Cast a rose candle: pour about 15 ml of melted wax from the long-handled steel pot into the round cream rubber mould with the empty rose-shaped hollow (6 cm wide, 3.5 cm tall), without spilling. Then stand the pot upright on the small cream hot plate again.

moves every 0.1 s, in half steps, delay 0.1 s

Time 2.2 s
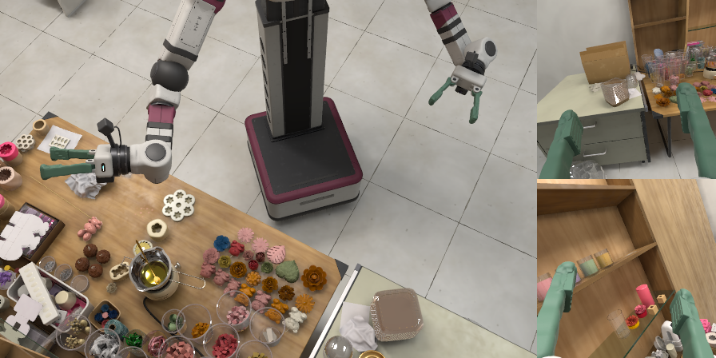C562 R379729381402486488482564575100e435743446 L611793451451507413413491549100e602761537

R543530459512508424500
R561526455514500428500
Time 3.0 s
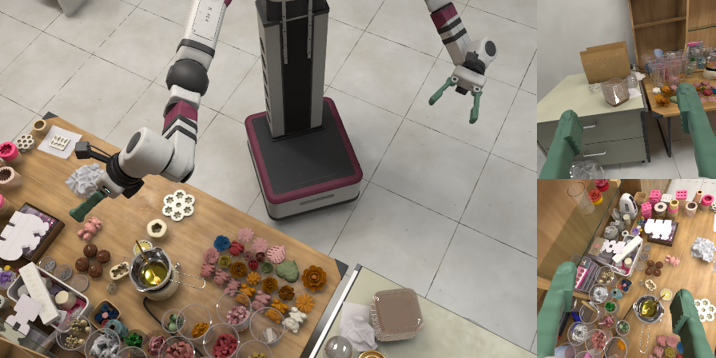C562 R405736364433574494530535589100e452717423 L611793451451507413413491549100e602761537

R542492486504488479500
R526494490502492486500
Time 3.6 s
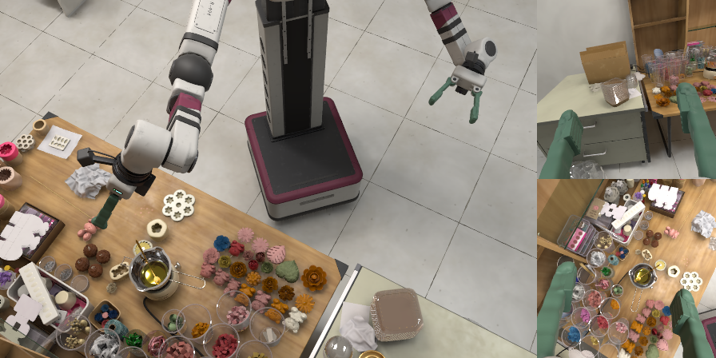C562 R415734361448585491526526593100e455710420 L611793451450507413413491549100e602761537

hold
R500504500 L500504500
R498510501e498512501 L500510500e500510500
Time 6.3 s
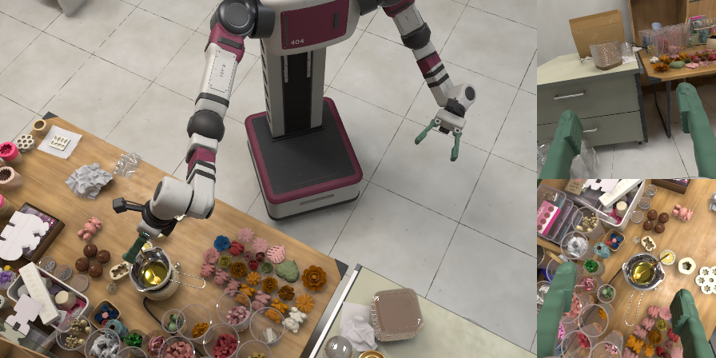C562 R415785361448585491526526593100e455760421 L611844451450507413413491549100e602809536

R500540500e500540500 L500538500e501540502
R500540500e500540500 L500540500e500540500
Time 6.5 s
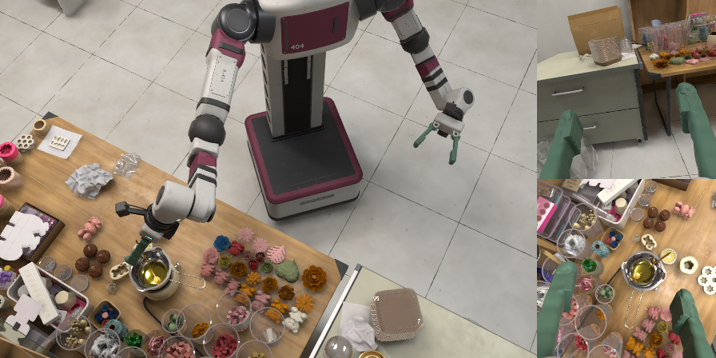C562 R415789361448585491526526593100e455764421 L611849451450507413413491549100e602814535

R500540500e500540500 L500540500e500540500
R500538500e500540500 L500538500e501540502
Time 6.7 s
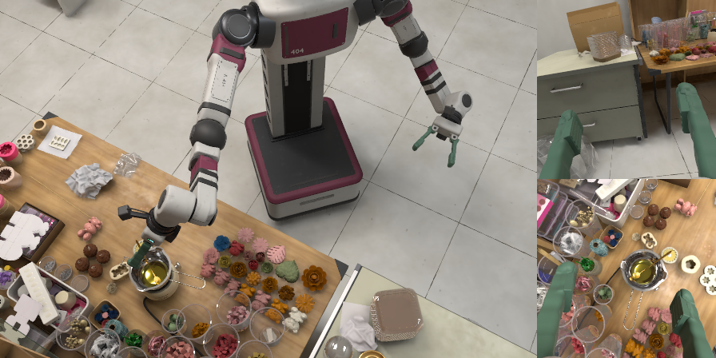C562 R415794361448585491526526593100e455769421 L611853451450507413413491549100e602818535

R500540500e498540501 L500540500e501540502
R500538500e498540501 L500540500e500540500
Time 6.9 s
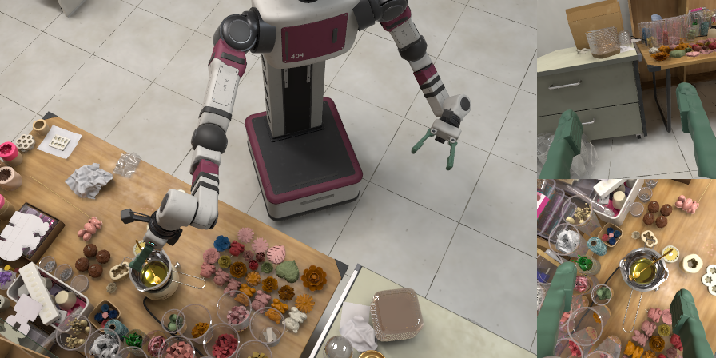C562 R415798361448585491526526593100e455773421 L611858451450507413413491549100e602823536

R500540500e498540501 L500540500e500540500
R500540500e498540501 L500540500e500540500
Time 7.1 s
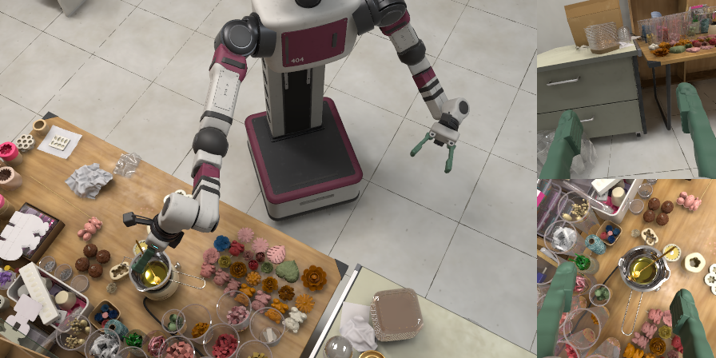C562 R415803361448585491526526593100e455778421 L611862451450507413413491549100e602827536

R500540500e498540501 L500540500e500540500
R500540500e500540500 L500540500e500540500
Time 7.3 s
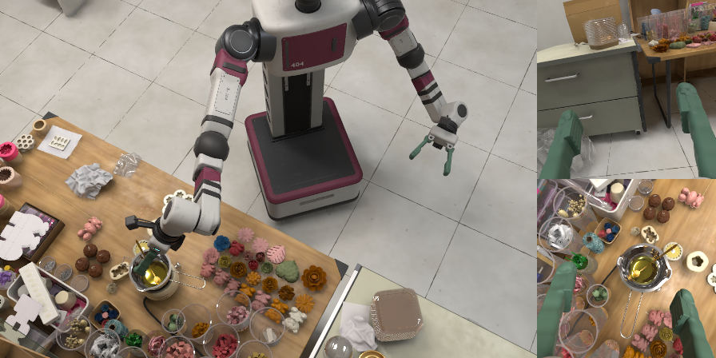C562 R415807361448585491526526593100e455782421 L611867451450507413413491549100e602832535

R500540500e500540500 L500538500e501540502
R500540500e500540500 L500540500e501540502
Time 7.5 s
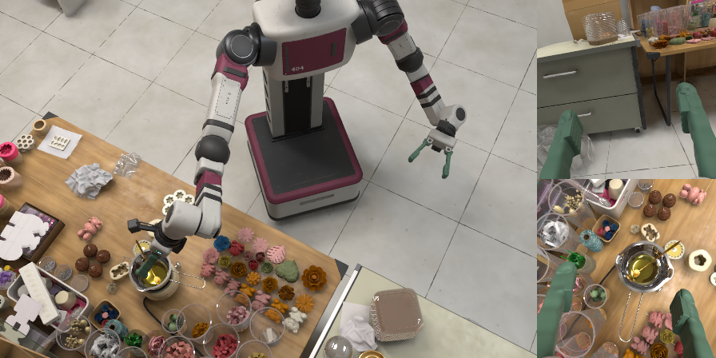C562 R415812361448585491526526593100e455787421 L611871451450507413413491549100e602836535

R500540500e498540501 L501542502e501540502
R500540500e498542501 L500542500e500540500
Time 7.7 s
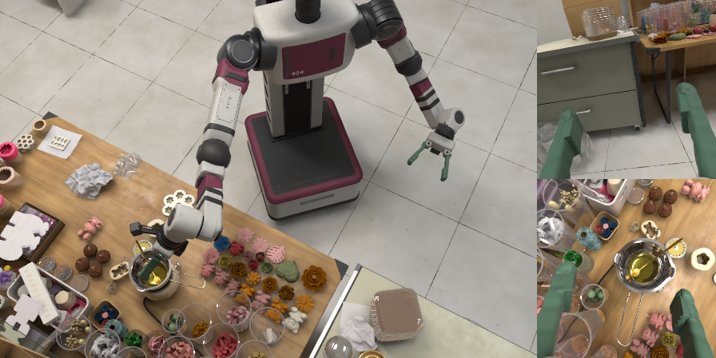C562 R415816361448585491526526593100e455791421 L611876451450507413413491549100e602841536

R500540500e498540501 L500540500e500540500
R500540500e498540501 L500540500e500540500
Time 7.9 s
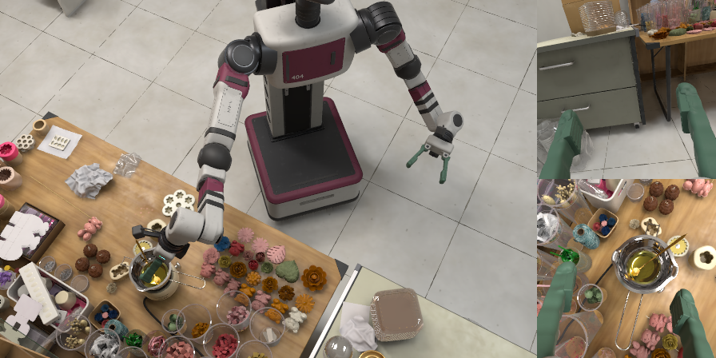C562 R415821361448585491526526593100e455796421 L611880451451507413413491549100e602845536

R500540500e498540501 L500540500e501540502
R500536500e500538500 L500536500e500540504
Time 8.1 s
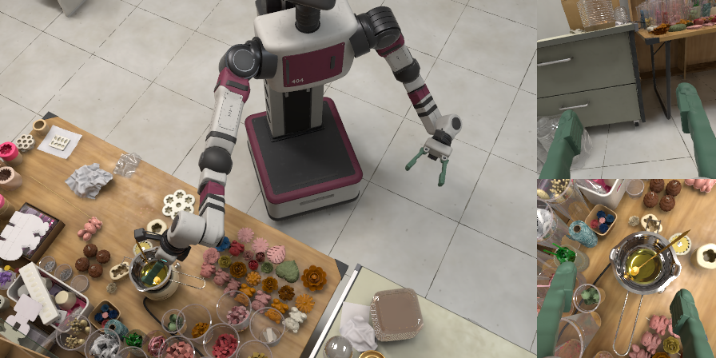C562 R415825360448585491526526593100e455800421 L611885451450507413413491549100e602850535

R500530500e499534498 L500530500e501538508
R500524500e499528498 L500524500e501532508
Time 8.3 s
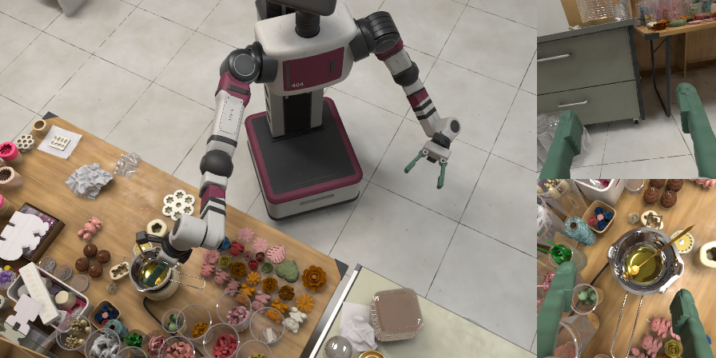C562 R415829360448585491526526593100e455805421 L611889451450507413413491549100e602854536

R500518500e500520500 L501518502e500522504
R500512500 L500512500e500512500
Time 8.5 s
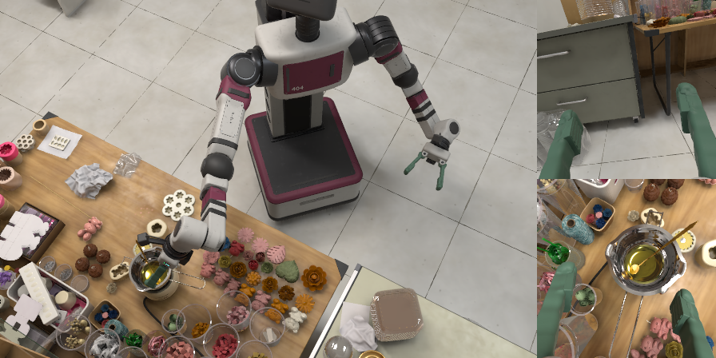C562 R415832360448585491526526593100e455808420 L611891451450507413413491549100e602858537

hold
L498502501
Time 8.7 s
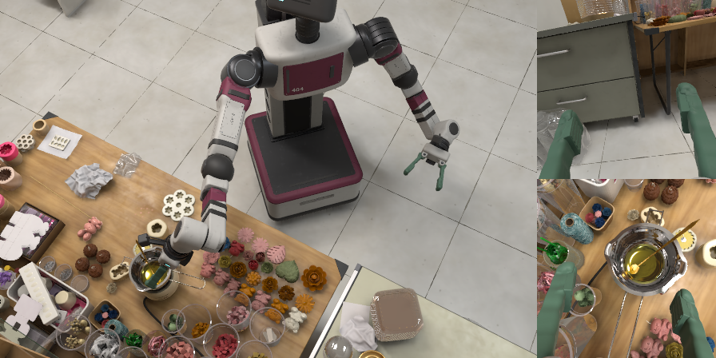C562 R415832360448585491526526593100e455809420 L611892451450507413413491549100e602859537

hold
hold
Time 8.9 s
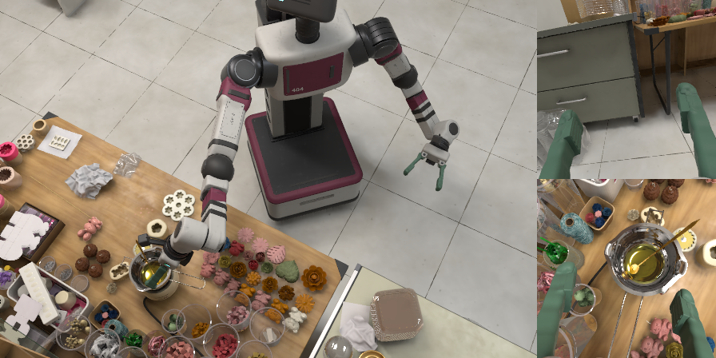C562 R415832360448585491526526593100e455809420 L611892452450507413413491549100e602860537

hold
R503506501499498494460
R504514500498498486460
